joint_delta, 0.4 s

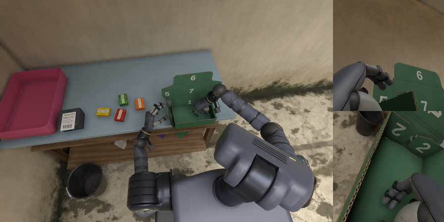R joints 52 23 -56 83 68 -80 -38, 536 -71 22, -3 -22 -98, 11 97 -22, 24, tips 15 28 125, 24 67 125, 6 67 126, -10 40 66, -21 39 60. L joints -7 8 5 98 139 -48 -89, 500 157 133, 59 -81 -4, -36 -21 -91, 62, tips 14 -9 124, 24 -86 125, 6 -86 125, -10 -40 66, -21 -39 60. Torso joints 654. Base. Camera -14 152 972, 52 -1 -85, -5 -100 -2

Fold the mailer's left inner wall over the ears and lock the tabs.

R493492487474491504490517t500500500i505523502m500510503r500500499l500500500 L537465487401519447450498t501499500i499500500m500500500r500500499l500500500 B500500500
